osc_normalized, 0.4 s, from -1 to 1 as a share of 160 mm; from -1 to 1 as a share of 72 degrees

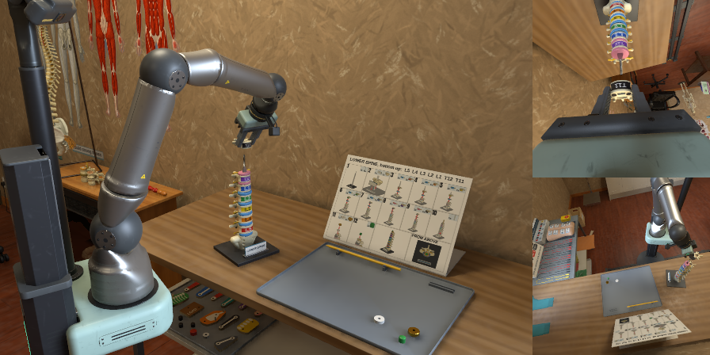R 488 184 372, -4 61 -79, -100 -7 0, 37. Base. Camera -198 -1058 754, 49 81 -33, 85 -52 -1

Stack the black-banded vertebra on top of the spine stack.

[-0.014, 0.048, -0.002, 0.000, 0.000, 0.000, 0.47, 0.000, 0.000, 0.000]
